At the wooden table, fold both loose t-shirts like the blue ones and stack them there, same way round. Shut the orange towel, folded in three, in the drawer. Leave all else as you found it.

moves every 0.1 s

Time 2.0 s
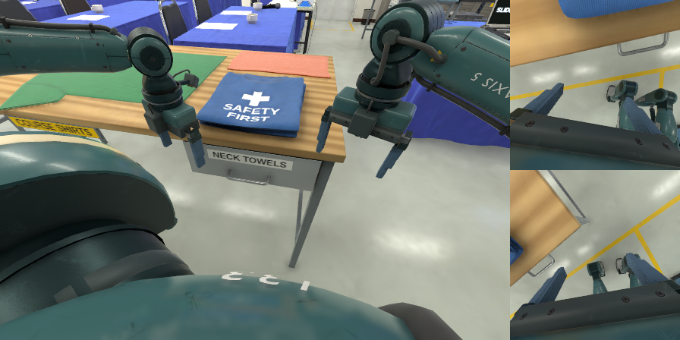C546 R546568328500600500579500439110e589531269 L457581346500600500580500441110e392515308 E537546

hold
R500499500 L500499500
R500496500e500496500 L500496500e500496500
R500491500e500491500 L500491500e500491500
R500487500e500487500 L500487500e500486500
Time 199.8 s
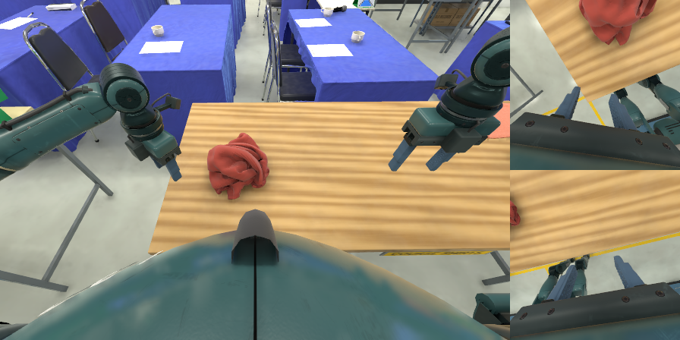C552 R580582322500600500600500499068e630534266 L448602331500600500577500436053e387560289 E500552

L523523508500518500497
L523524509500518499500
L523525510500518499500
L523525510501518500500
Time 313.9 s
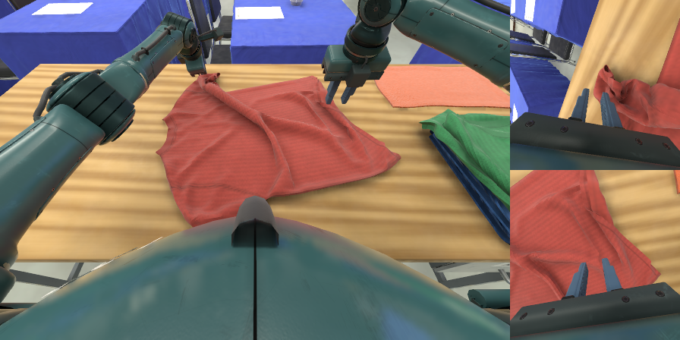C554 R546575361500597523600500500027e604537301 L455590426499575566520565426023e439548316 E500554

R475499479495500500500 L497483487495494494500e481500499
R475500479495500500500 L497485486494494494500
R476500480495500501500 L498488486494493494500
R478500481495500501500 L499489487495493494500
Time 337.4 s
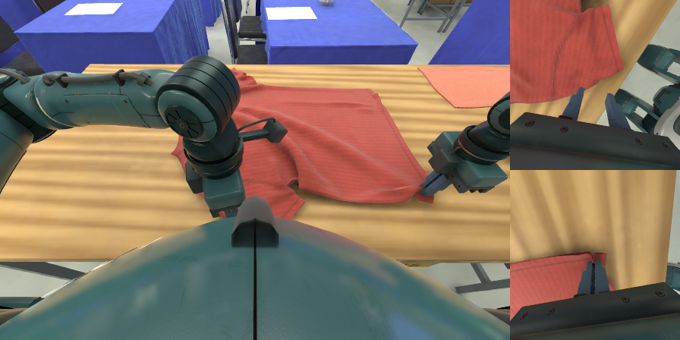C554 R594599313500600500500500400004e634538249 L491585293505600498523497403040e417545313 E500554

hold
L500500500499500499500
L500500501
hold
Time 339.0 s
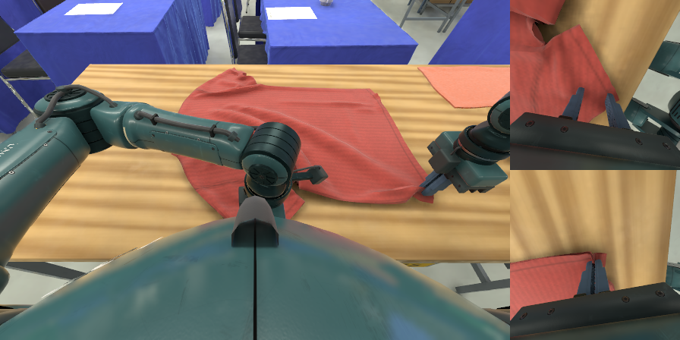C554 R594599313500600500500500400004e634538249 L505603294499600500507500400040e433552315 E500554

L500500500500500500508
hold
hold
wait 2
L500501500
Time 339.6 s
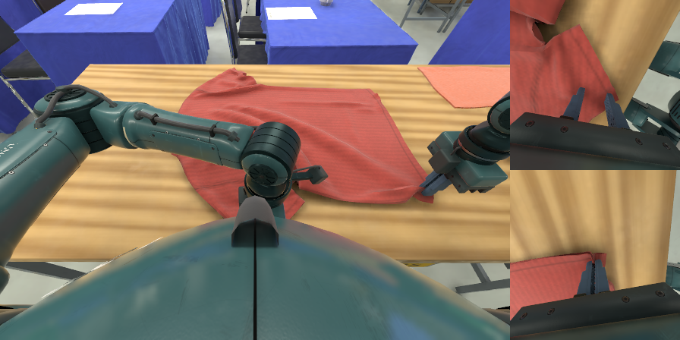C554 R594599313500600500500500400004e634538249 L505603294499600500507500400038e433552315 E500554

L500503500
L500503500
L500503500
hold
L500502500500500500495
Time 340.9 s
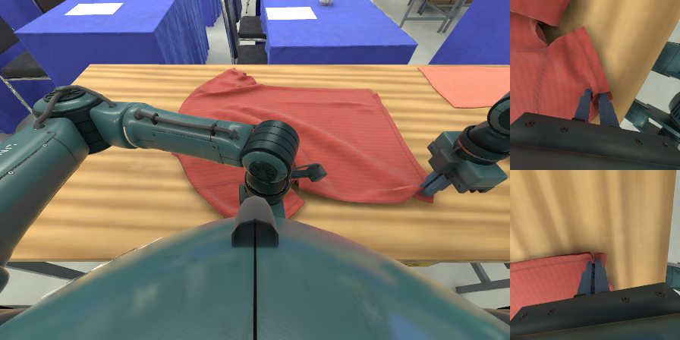C554 R594599313500600500500500400004e634538249 L505603295500600499507499400016e432553315 E500554

hold
L499503502500500500497
L499503503
L499502503500500500495
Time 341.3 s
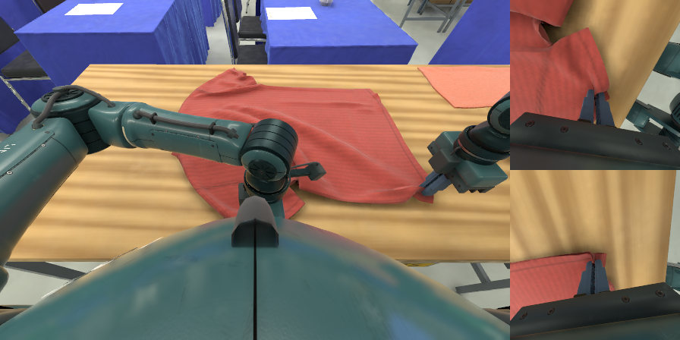C554 R594599313500600500500500400004e634538249 L505603296500600500506500400006e432553315 E500554

L500502503
L500503503
hold
L499502501
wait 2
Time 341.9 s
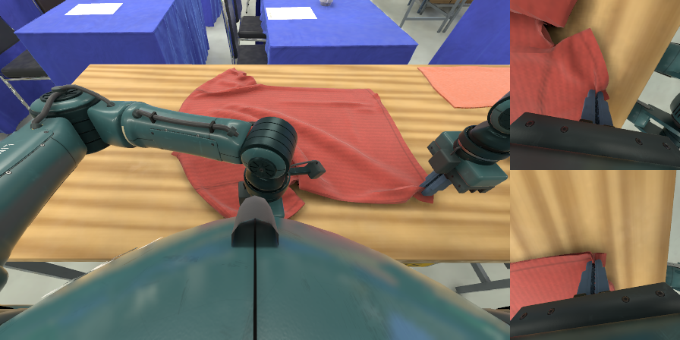C554 R594599313500600500500500400004e634538249 L505603296500600500506500400003e431553315 E500554

hold
R500500499 L493497499
R500500498 L486491497501499501500
R500500498 L484491495501500500500
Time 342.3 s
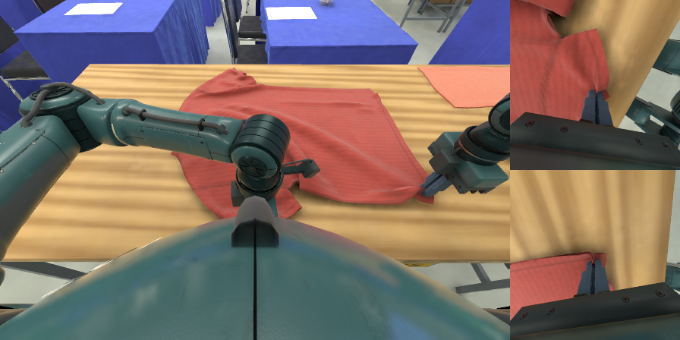C554 R594599313500600500500500400004e634538249 L501601296500600501507501400003e429552315 E500554

R500500498 L484495494500502500500
R500500498 L484498494500503500500
R500500497 L483499494500504501500
L483499493500504501500
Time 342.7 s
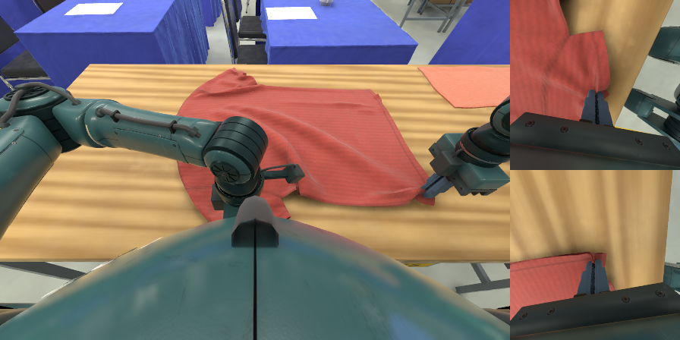C554 R594599312500600500500500400004e634537248 L494600293500600501502501400003e422551313 E500554

R500500498 L483499491500504500500
R499500498 L482500491500505500500
R499499498 L482500490500505501500
R499499498 L482500490499504501500
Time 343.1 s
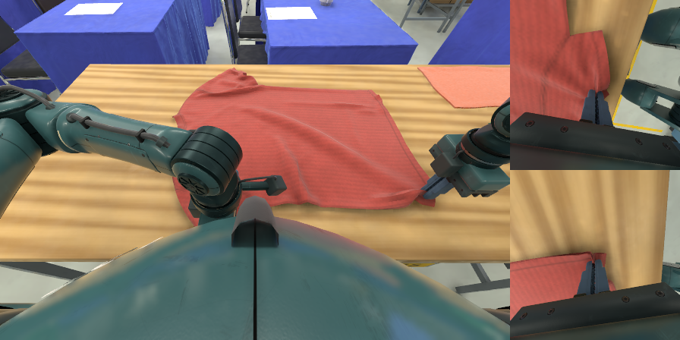C554 R594599311500600500500500400004e634537247 L486600289499600501495501400003e415550311 E500554

R499500498 L482500489499504500500
R499500498 L481500488500504500500
R499499498 L482500489500504500500
L489500493
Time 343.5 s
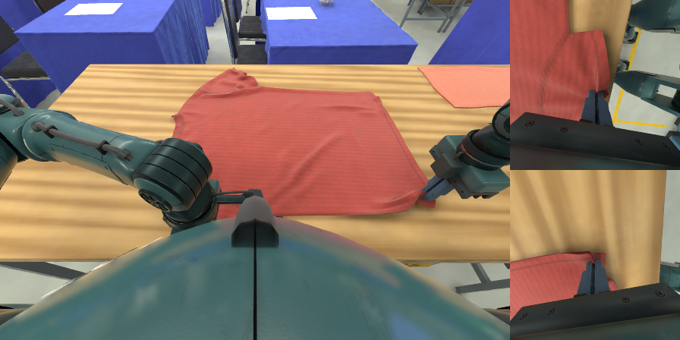C554 R593598310500600500500500400004e634537247 L478600284500600501490501401003e407550308 E500554

hold
L500500500500500501500
hold
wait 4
L499501500
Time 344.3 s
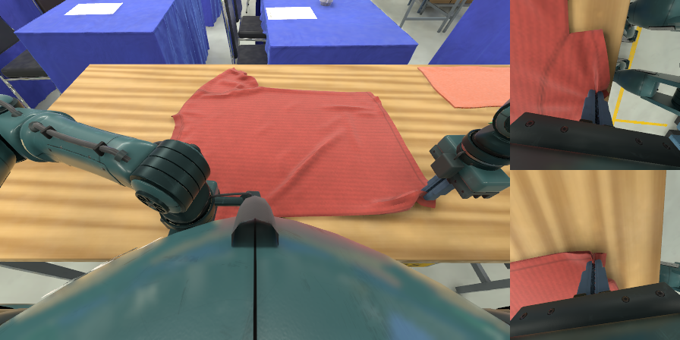C554 R594598310500600500500500400004e634536247 L478600284499600501490500401003e407550308 E500554

hold
L500500500
hold
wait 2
R501496501497500500500 L500490507499500499500
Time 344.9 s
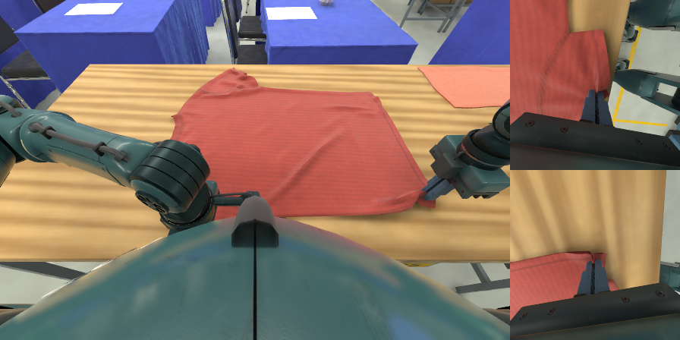C554 R594598310500600500500500400004e634536247 L478600284499600501490500401003e407550307 E500554

R501493502495500500500 L500481514499499498500
R500492503495500500500 L500479517499499497500
R500491503495500500500 L501480517498499497500
R500492504494500500500 L501482519498499498500
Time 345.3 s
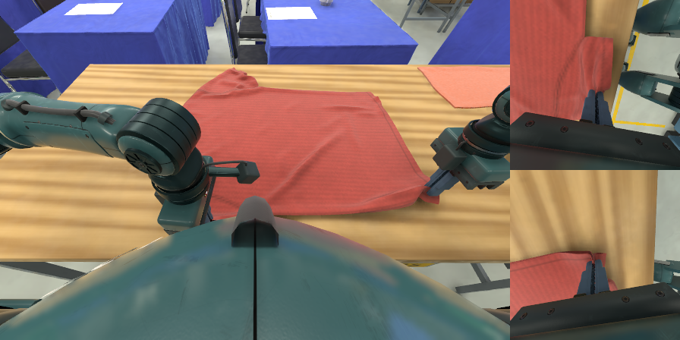C554 R594595311500600493500493400004e634538251 L478591291503600498492499400003e403545306 E500554

R501494504494500500500 L501485520498499498500
R500495504494500500500 L501488520498499498500
R500496504494500499500 L501490521498499498500
R500497505495500499500 L501492522498499498500
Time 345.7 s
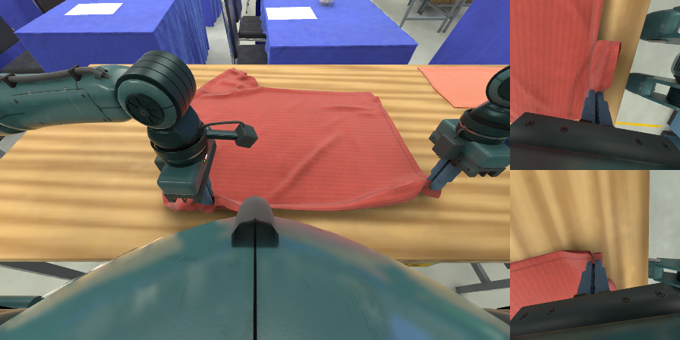C554 R594593313500599484500484401004e632541257 L478585300506600495493496400003e401542305 E500554

R500497506495500500500 L501493524498499498500
R500496506494500500500 L500493525497499499500
R500497507494500500500 L500493525497499499500
R501498507495500500500 L501494525498499498500
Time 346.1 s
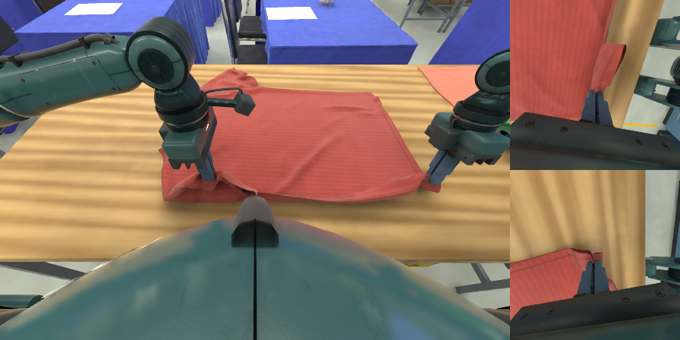C554 R594591316500597475500475403004e630543263 L478582311508599491495491401003e400541305 E500554

R501498507495500500500 L502496526498499498500
R500498507494500500500 L501497526497499499500
R500499507494500499500 L501498525497499499500
R500500507495500499500 L501498525498499499500
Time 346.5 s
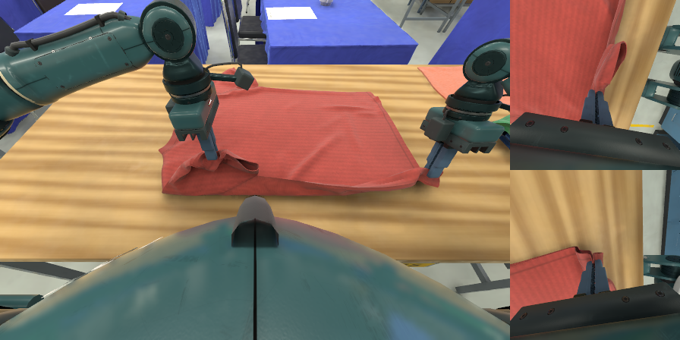C554 R594591318500595468500468405004e628545269 L479581321510599487496488401003e403541307 E500554

R500500506495500500500 L501500525498499499500
R501501506494500500500e495498512 L501502525497499499500
R501501507494500500500e494497513 L501504525497499499500e509498506
R500501507495500500500e494497513 L501506525498499499500
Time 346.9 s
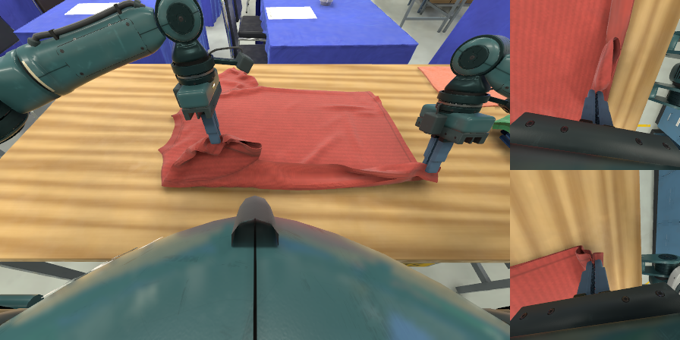C554 R594590321500592460500460408004e625545275 L479581332512598483497483401003e407541309 E500554

R500503506495500500500e494496512 L501507525498499499500
R500503506494500500500e494493512 L501508524497499499500
R501503507494501500500e493494513 L501509524497499499500
R501503507494500500500e493493512 L501510524498498499500
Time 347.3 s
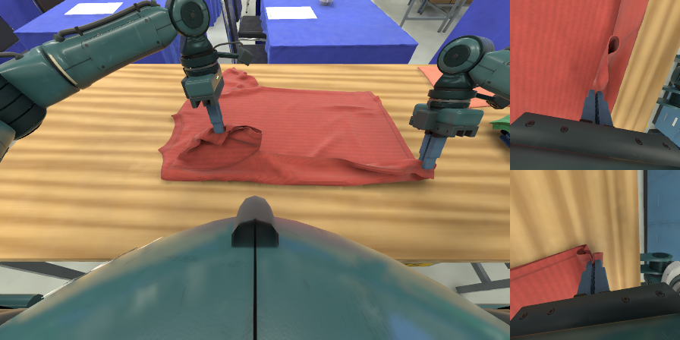C554 R594592325500588452500452412004e623543281 L479585344513597478499478402003e412542311 E500554

R500504506494500500500e492494513 L501510524498498499500
R500504506494500500500e491495514 L501511523498499499500
R500504506494500500500e491494513 L501512522498500500500
R500505507494500500500e489496515 L501513521498500500500
